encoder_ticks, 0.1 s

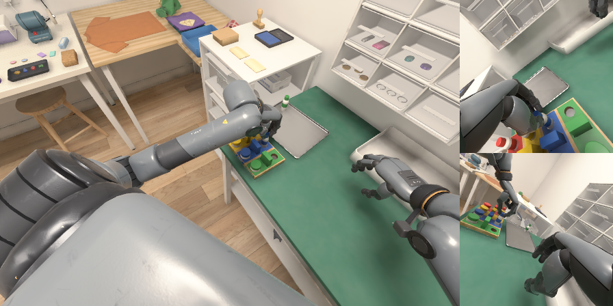R joints -1 54 -22 135 40 -46 11, 494 -144 136, 24 20 -95, 73 60 32, 44, tips 17 17 124, 26 77 125, 6 77 125, -15 77 121. L joints 12 36 -26 121 28 -73 20, 539 152 94, 1 -3 -100, -92 39 -2, 9, tips 16 -35 123, 25 -59 124, 6 -62 124, -14 -43 56. Torso joints 588. Base. Camera 111 37 610, 48 29 -83, 52 -85 0
2034,2659,1801,3585,2504,1520,2172,44,17,17,124,26,77,125,6,77,125,-15,77,121,2182,2458,1755,3420,2370,1216,2279,9,16,-35,123,25,-59,124,6,-62,124,-14,-43,56,588,0,0,2048

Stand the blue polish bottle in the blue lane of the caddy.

2034,2659,1801,3585,2504,1520,2172,44,17,16,124,26,76,125,6,77,125,-15,76,121,2179,2457,1752,3416,2366,1223,2278,0,17,-44,120,25,-57,123,6,-56,122,-13,-42,56,588,0,0,2048
